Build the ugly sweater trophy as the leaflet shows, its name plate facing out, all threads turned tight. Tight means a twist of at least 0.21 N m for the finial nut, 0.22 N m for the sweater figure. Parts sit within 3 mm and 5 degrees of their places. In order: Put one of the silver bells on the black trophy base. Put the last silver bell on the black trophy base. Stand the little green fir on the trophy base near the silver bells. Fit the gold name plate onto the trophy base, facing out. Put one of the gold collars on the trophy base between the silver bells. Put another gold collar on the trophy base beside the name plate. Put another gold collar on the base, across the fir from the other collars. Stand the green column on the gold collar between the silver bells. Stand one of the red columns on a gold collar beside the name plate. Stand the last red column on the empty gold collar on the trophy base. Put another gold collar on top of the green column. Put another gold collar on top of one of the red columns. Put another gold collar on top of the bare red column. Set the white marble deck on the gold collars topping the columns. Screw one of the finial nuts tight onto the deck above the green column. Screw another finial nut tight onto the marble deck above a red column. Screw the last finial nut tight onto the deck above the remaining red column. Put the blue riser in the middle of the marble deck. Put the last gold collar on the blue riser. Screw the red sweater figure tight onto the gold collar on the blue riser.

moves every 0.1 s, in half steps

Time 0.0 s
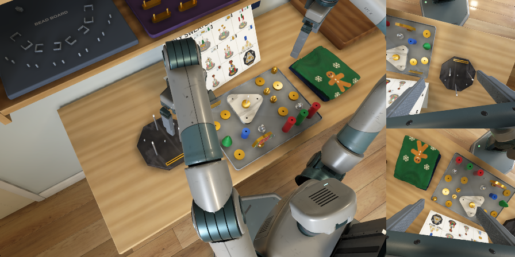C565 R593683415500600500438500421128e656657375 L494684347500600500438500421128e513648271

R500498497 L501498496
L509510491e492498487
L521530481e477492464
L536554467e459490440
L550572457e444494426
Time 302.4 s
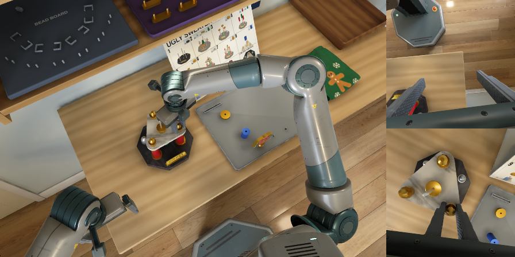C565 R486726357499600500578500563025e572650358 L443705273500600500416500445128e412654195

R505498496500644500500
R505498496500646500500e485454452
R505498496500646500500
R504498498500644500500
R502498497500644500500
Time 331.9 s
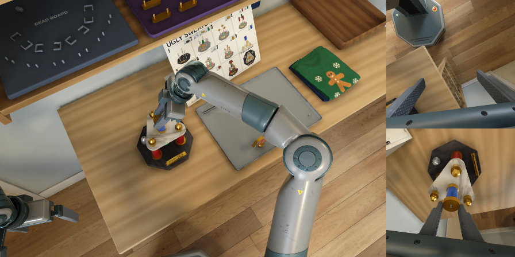C565 R469709356455589499503500400038e566652304 L399705273500600500402500481128e341654213

R501512498
R501506498
hold
hold
R502500497500500500512
hold
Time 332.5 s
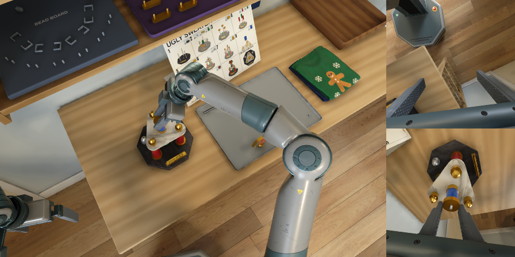C565 R468711356455589499503500400047e566653304 L399705273500600500402500481128e341654213

hold
hold
R506496499
R524492497501492498500
R547486496502478494500
R567486496503456485500
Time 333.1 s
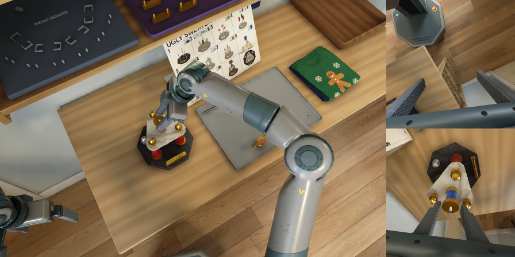C565 R470711356455589498505500400050e568653304 L399705273500600500402500481128e341654213

R579490495505438476500
R582500494508424471500
R585512494514418470500e473508510
R585520494517416473500e485502504
R587524498520418472500e500502500
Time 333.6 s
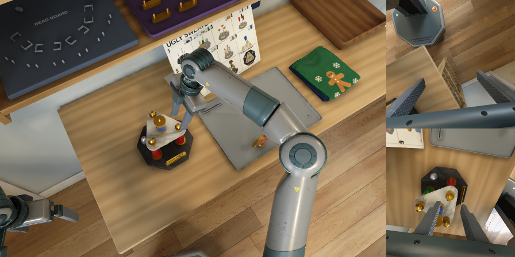C565 R488712356478597486557501418050e565655306 L399706274500600500402500481128e341654213

R586524500522418476500e517502497
R584526503525418478500
R581526503527416482500
R580524505529418486500
R577524505531418490500
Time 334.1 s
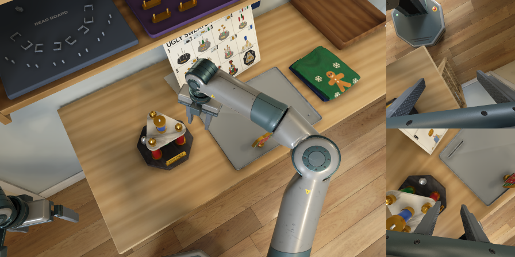C565 R506717356499600498594501466050e573656304 L399705273500600500402500481128e341654213

R576524507532418493500
R573522507533416499500
R570522505532416503500
R568522504531418507500e623552462
R567522503529418511500e624562456
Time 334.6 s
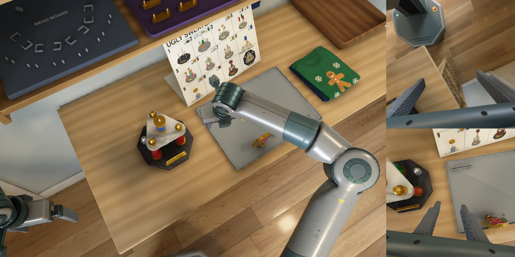C565 R521723358494598521596501527050e597663298 L399705273500600500402500481128e341654213

R565522502530418514500
R563522501527418517500
R562522499525418520500
R561520497521418522500
R559520493519418525500
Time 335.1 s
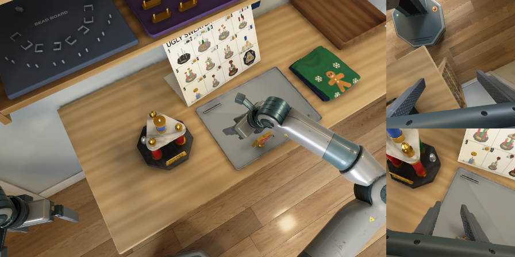C565 R534728358466590527564501577050e622681286 L399705273500600500402500481128e341654214

R560520491516416529500
R562520488512416531500
R562518485510416531500e524558487
R563518483507418532500e502544511
R563516483503418534500e481536533
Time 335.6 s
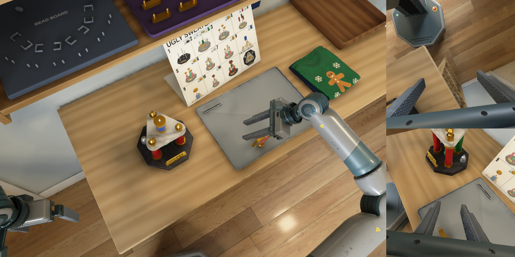C565 R547732356439579507514501599050e631696281 L399705274500600500402500481128e341654214

R565516480499418533500
R564516479495420531500
R555512480494430525500
R543510484495444518500
R526506487496466509500
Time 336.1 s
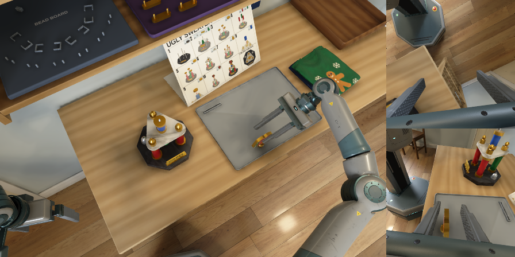C565 R561736353430562465455500589050e622703293 L399705274500600500402500481128e341654214

R513502492
R503498495498494499500
hold
hold
hold
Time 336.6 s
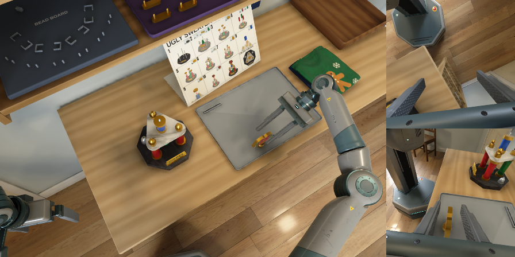C565 R563736352431560459449500586050e619703295 L399705273500600500402500481128e341654213

hold
hold
R498498496
hold
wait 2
R497524498500500500482
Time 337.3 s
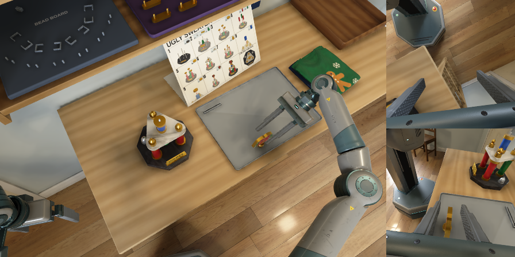C565 R562736352432560459449501586050e619703295 L399705274500600500402500481128e341654213

R496552499
R497574498
R498580499e500530500
R500568497502500501500e499524504
R500552497
